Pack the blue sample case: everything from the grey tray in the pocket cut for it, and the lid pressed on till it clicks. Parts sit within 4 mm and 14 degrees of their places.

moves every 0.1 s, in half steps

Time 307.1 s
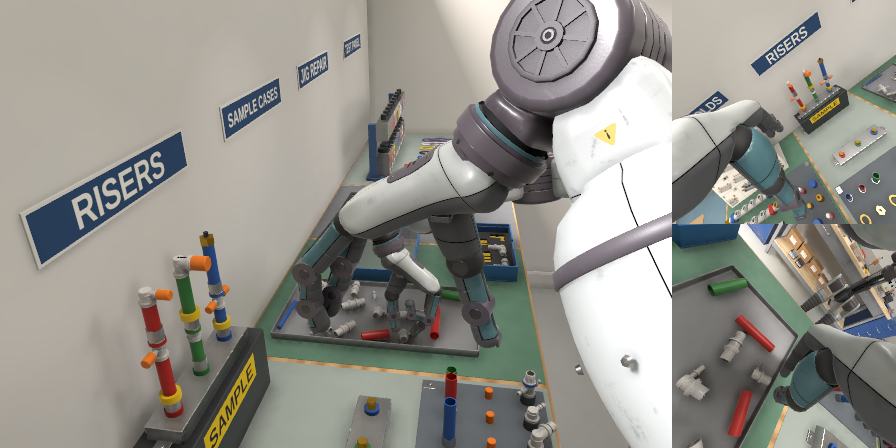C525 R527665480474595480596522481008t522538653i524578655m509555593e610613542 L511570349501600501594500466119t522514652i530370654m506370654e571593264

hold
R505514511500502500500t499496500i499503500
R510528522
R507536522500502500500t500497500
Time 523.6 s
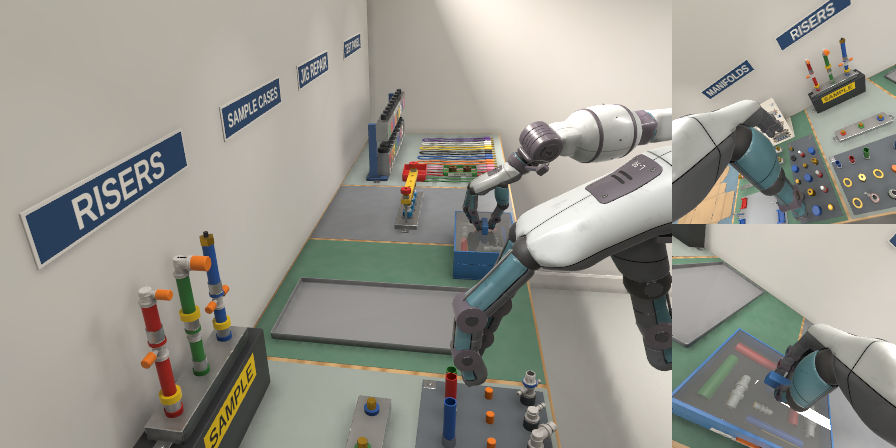C525 R592655577495600502403495524010t521540653i534570655m510570654e733598589 L541570334500600501600500492119t522514652i530370654m506370654e622593269

R502518499
R502528499500502500500
R500540500
R500550500
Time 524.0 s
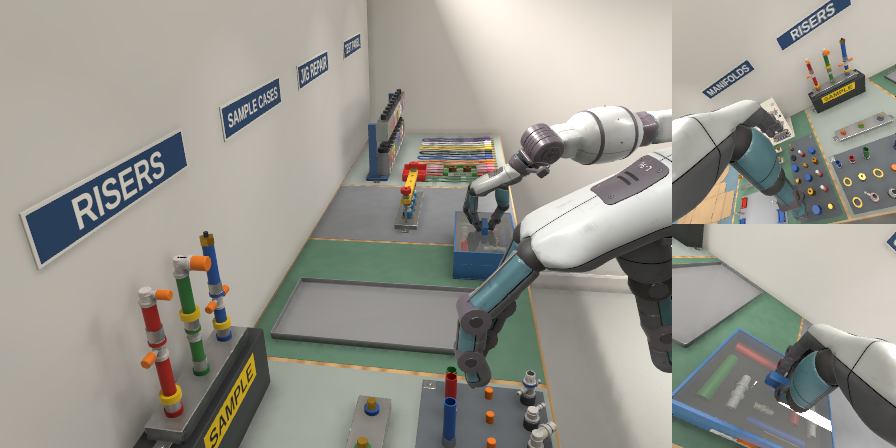C525 R592655577493600502403493524009t520540652i534569654m510570654e733598589 L541570334500600501600500492119t522514652i530370654m506370654e622594269

R502550499
hold
R500548500
hold
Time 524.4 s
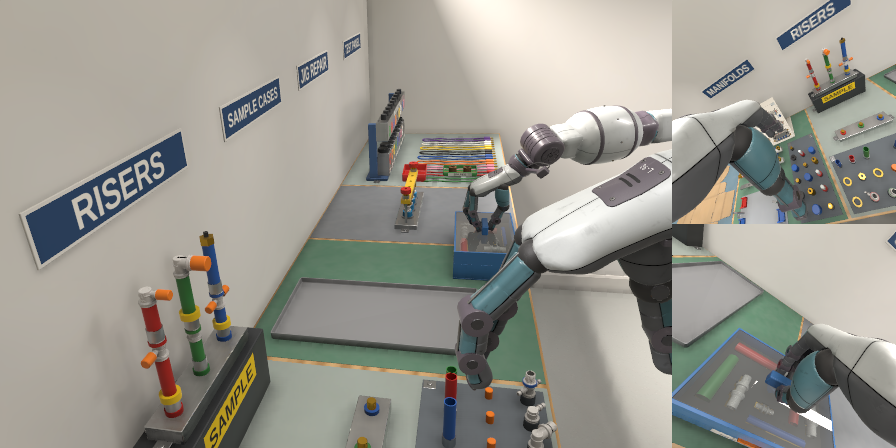C525 R592656577494600502403494525009t520540652i534569654m510570654e733598589 L541571334500600501600500492119t522514652i530370654m506370654e622594269

R500546500
R500532500e508508497
R500514500e505506497
R500502500e508504497
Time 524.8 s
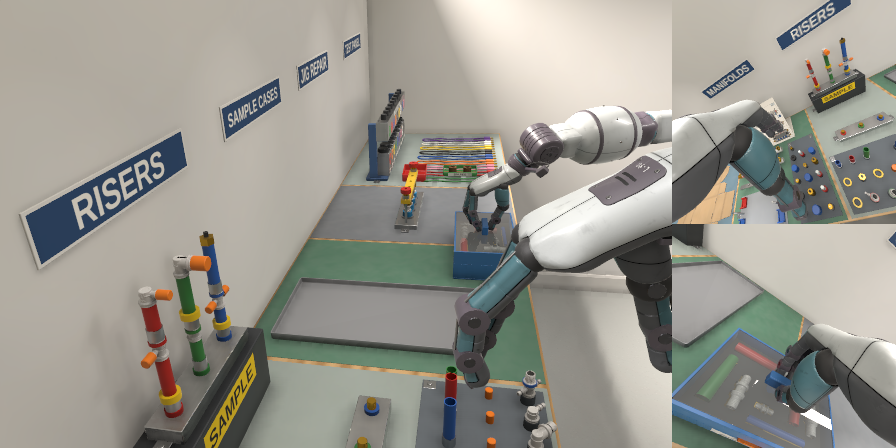C525 R592655577495600502403495525010t520540652i534569654m510570654e733598589 L541571334500600501600500492119t522514652i530370654m506370654e622593269

R500492500
R502490499
hold
R499492498
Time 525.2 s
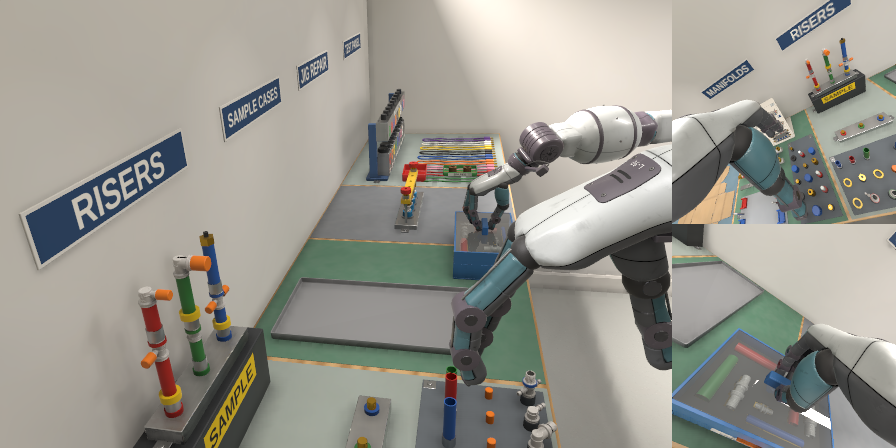C525 R592655577495600502403495524010t521540652i534570655m510571654e734598589 L540570334500600501600500492119t522514652i530370654m506370654e622594269

hold
hold
hold
R502498499t502516496i498492498m499492497
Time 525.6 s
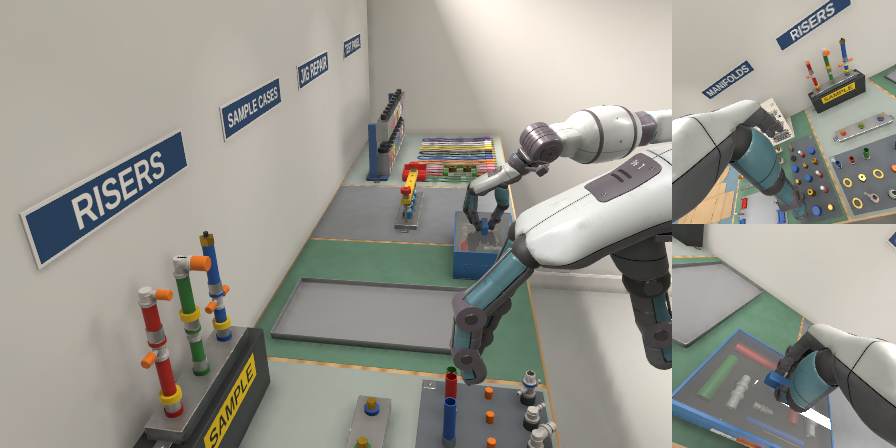C525 R592655577495600502403494524010t521539653i534569655m510570654e733598589 L541570334500600501600500492119t522514652i530370654m506370654e622593269

R500502500t500502500i500499500m500499500
Rt500499500i500501500m500501500
R502498499
R502482499t500500499i500501499m500501499
